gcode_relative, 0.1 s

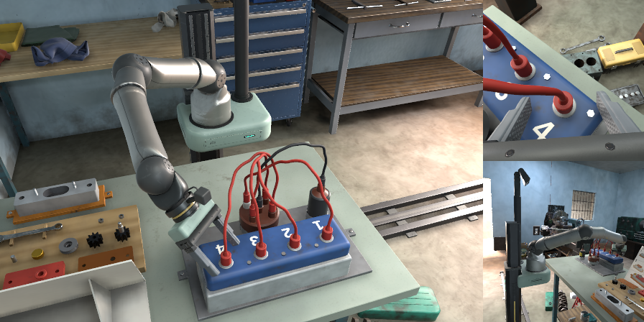R 741 -137 145, 47 49 -73, 72 -69 0, 80. Base. Camera 1272 -255 819, -76 23 -61, 29 96 -1

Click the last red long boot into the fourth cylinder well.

G91 G1 X-5.2 Y-6.2 Z6.0
